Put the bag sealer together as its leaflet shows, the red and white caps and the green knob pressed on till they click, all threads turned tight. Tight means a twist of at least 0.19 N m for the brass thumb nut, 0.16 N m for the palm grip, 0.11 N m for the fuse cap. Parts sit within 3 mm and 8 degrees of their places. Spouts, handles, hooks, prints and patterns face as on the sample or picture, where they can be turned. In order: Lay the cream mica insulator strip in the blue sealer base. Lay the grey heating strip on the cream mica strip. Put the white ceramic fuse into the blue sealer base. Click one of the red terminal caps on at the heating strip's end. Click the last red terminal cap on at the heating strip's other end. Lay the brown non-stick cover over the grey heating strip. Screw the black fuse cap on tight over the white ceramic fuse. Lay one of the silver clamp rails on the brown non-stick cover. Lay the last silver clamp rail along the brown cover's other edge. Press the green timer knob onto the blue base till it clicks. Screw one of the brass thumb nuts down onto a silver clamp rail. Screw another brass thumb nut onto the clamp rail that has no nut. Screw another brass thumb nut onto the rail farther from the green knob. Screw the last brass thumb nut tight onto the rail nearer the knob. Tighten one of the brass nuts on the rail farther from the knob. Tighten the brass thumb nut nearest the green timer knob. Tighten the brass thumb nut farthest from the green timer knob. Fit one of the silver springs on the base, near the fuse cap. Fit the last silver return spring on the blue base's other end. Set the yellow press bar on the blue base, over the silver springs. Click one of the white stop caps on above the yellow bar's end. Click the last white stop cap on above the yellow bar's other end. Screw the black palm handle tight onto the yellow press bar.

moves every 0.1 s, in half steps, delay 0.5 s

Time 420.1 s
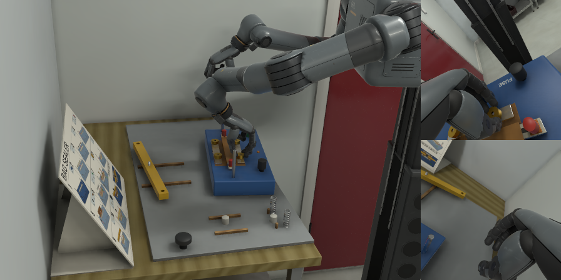C526 R514659693499600500400499498027t517525623i525568624m506569624r487540566e624632718 L529689618498600501402498480016t518469623i525436624m506437624r487458557e549601549

L500498500500602500500t497490497i499508498m500503499
L499498497498568499500
L497498497497528501500
Lt496490497
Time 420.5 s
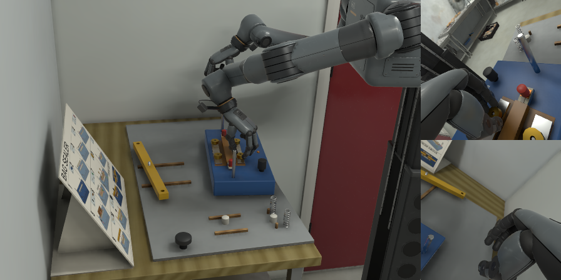C526 R514659693499600500400499498027t517525623i525568624m506569624r487540566e624632718 L530689619499600501424499564015t519469623i525436624m506439624r486457557e548599568

Lt500490497i499510497m500503499
L495500498500498500500t500492498i499509498m500502499
L495498498500496500500t501497499i500503499m500501499
L495496498500488500500t501501500i500499500m500499500
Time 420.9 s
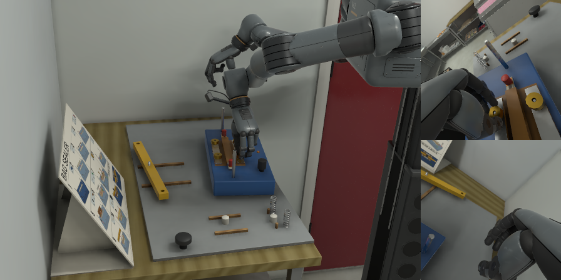C526 R515659693499600500400499498027t517525623i525568624m506569624r487540566e624632718 L530688619500600501464499593015t517469623i525435625m506439624r486457557e547596571

L496496498500456500500t501501500i500498500m500499500
L498500499500420500500t501502500i500497500m500498500e504512486
L498502499500400500500t500503500i500497500m500498500
L501500498500394500500t500504500i500497500m500497500
L501500498500394500500t500502500m500497500e501512445
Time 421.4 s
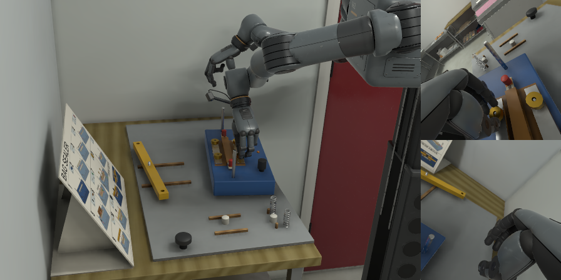C526 R515659693499600500400499498027t517525623i525568624m506569624r487540566e624632718 L530688619500600501465499594014t515468623i525435625m506439624r486457557e547596571

L501500498502396501500m500497500r500500501
L501500498502396501500t501501501m500497501r500501505e501502419
L501498498501396498500t501502501
L500498500503396499500m500498501r500501505
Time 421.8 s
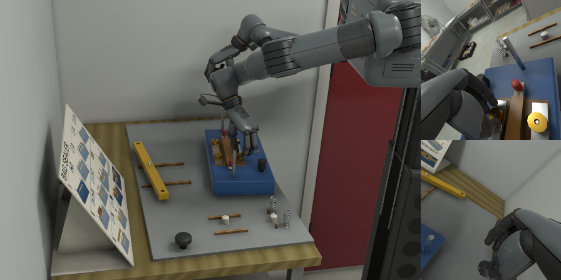C526 R514659693499600500400499498027t517525623i525568624m506569624r487540566e624632718 L529688619499600501424499565019t516470622i525433625m506437624r486457557e548598569

L502500501502396501500m500499500r500501505e519492405
L503498499502396501500r500501504
L503498499502396501500t500501500r500501503
L502500501502408501500r500501502e520476437
